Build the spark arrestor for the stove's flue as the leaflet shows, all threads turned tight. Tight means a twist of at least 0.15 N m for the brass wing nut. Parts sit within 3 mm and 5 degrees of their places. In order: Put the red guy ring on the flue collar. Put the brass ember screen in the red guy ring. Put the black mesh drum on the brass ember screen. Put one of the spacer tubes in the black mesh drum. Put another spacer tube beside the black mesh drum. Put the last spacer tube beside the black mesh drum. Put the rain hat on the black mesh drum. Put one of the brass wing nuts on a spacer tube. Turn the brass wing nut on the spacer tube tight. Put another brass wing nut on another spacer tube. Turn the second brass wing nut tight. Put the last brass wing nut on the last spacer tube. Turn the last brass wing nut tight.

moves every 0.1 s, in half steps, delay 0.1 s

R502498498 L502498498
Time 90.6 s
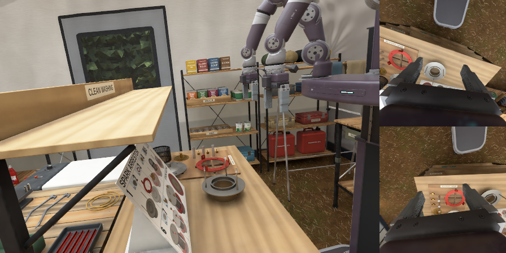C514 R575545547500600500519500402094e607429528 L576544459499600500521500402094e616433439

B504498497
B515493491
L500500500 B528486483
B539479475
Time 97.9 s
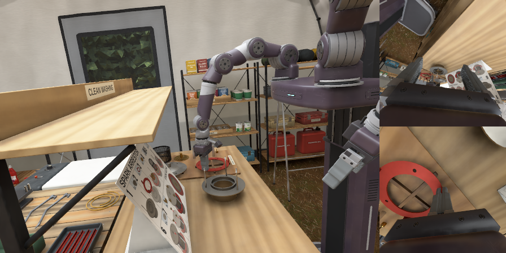C514 R507618502500600500451500413002e535497508 L579568368474588540417500445094e602456375

R506432476499498498500
R509420458499496498500
R508414446500496500500
R509416440500494500500
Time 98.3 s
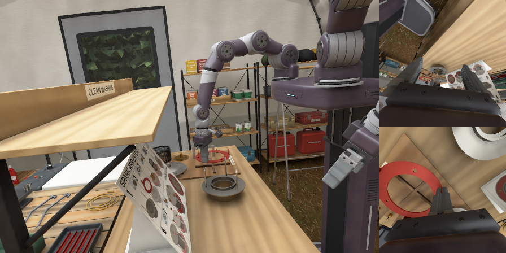C514 R508600494499600500452499412002e539481503 L580568368474588540417500445094e602456375

R510420435499494498500
R510426431499494498500
R510446421499494498500
R511470410499494498500
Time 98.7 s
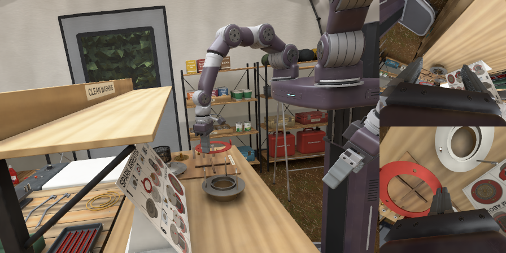C514 R509586478500600500456500410002e544470495 L580567368474588540417500445094e602456375

R513488401499492498500
R514496397498492501500
R514500397498492501500
R514500399498492501500
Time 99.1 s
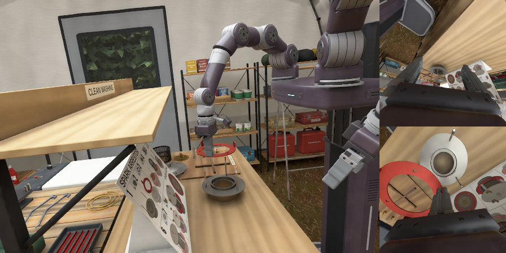C514 R512585456500600500461500408002e549475482 L579568368474588540417500445094e602455375

R514502405498492501500
R513506416500494500500
R510506435500496500500
R508504459498496501500
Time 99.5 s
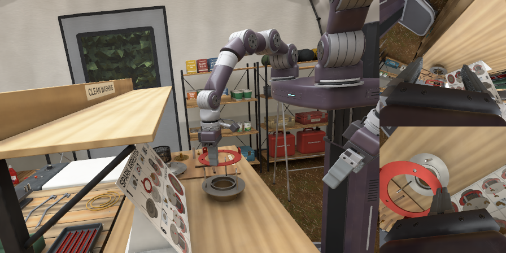C514 R514586439501600501465501406002e552481475 L580568368474588540417500445094e602455375

R505502480
hold
R501496502
hold
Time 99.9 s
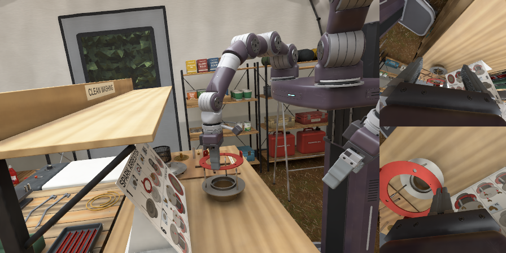C514 R514586435500600499466499406002e553485472 L579567368474588540417500445094e602455375

hold
hold
R502500501502500499500
R504504499
R506506498504500501500
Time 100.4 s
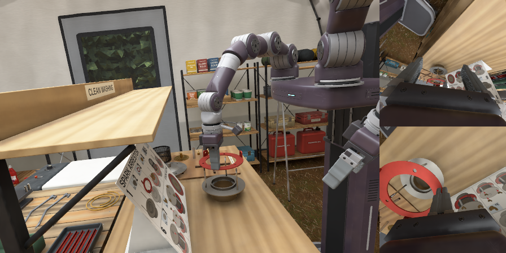C514 R514587435500600500466500406002e553486472 L579568368474588540417500445094e602455375

R506506498
R504506499
R502508501
R503510503
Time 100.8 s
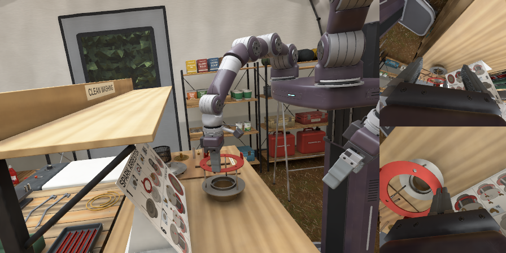C514 R515589434500600502466502406002e554488471 L580568368474588540417500445094e602455375

R503510503
R502508501
R502504501
hold
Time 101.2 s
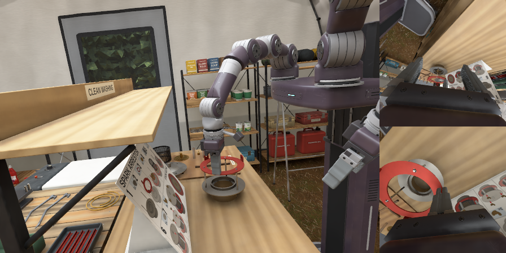C514 R515591434500600502466502406002e554490471 L579568368474588540417500445094e602455375

hold
hold
R503504503
R503510503
R501514502
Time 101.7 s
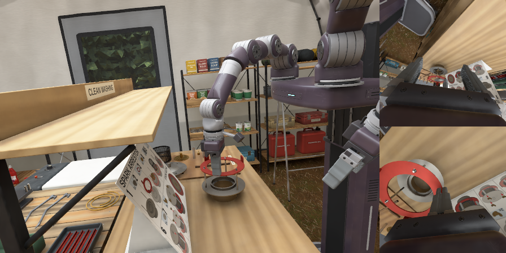C514 R515593434500600502466502406002e554491471 L579568368474588540417500445094e602455375

R501514502
R503522503
R502530501
R502542501
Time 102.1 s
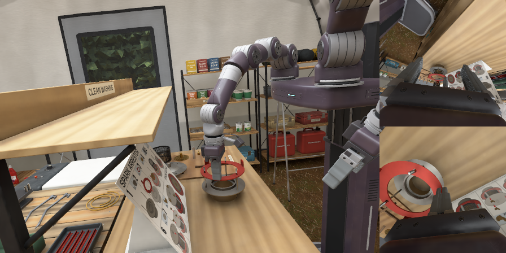C514 R515597434500600502466502406002e553494470 L579568368474588540417500445094e602455375

R502548501
R503546503
R503540503
R501528502
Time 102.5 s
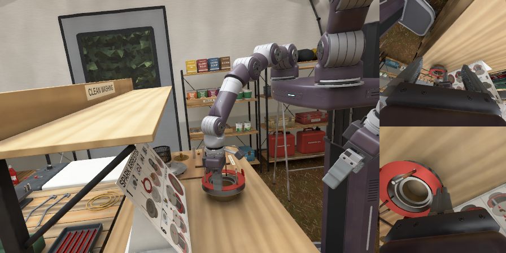C514 R515609434500600502466502406002e554507471 L579568368474588540417500445094e602455375

R501518502
R502508501
hold
hold
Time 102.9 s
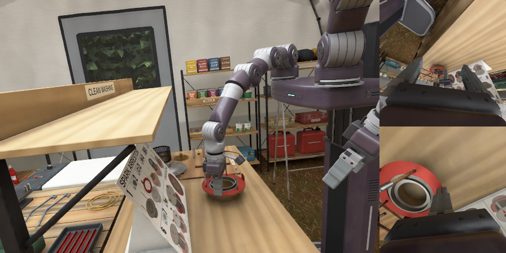C514 R515611434500600502466502406002e554511471 L580568368474588540417500445094e602455375

hold
R503500503501500502518
hold
hold
R501496502500500500500
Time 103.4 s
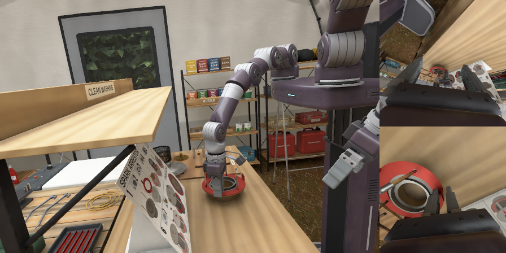C514 R515612434500600502466502406020e554511471 L579568368474588540417500445094e602455375

R501492502
R501474504
R500454508
R494434524
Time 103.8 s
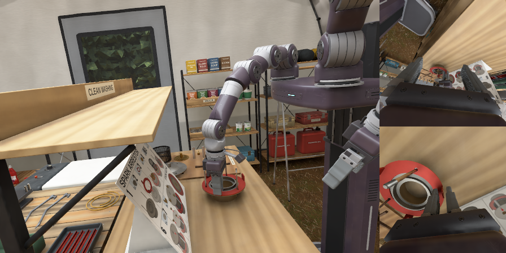C514 R515607435500600502466501406020e554504471 L579568368474588540417500445094e602455375

R487422545498498501520
R480422565499498502500
R478432578499498502500
R474448590499498502500
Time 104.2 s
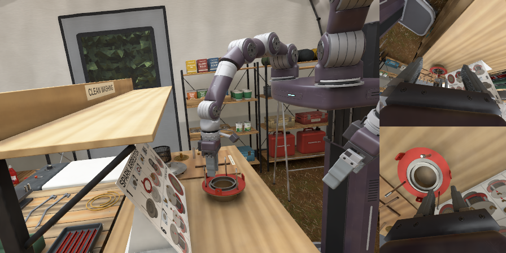C514 R511591447498600500467499405040e550484477 L580568368474588541417500445094e602455375

R472468597499498502500
R469490600499498502500
R467508602501498504500
R468518604501498504500
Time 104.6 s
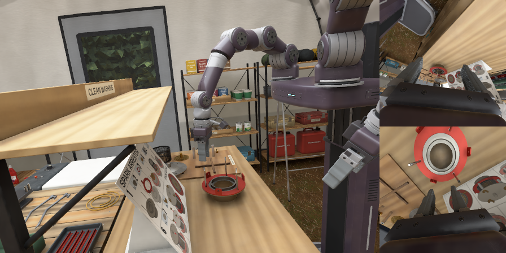C514 R505588465496600498469497405040e546477486 L580568368474588540417500445094e602455375

R470522603499498504500
R469522601500498506500
R469522601502498506500
R470524603502498506500
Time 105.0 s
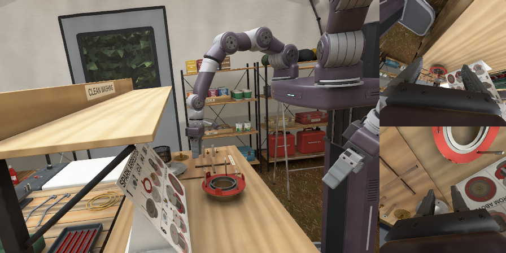C514 R497593489492600498471495404040e539478502 L579567368474588540417500445094e602456375

R468524604502498508500
R467522602504498507500
R467522602503498505500
R469522601503498505500
